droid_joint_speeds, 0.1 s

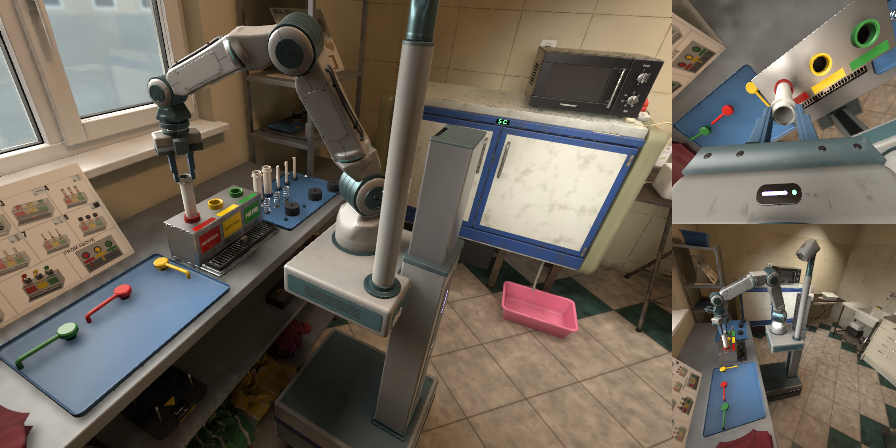R joints -55 24 -38 98 15 63 39, 507 210 1069, 2 -1 -100, -44 -90 0, 31. Torso joints 526. Base. Camera -289 776 1483, 41 -74 -52, -86 -51 5

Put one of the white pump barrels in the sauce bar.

[0.04, 0.09, 0.06, 0.16, 0.07, -0.24, -0.05, 0.81, 0.000, 0.000, 0.000, 0.00]
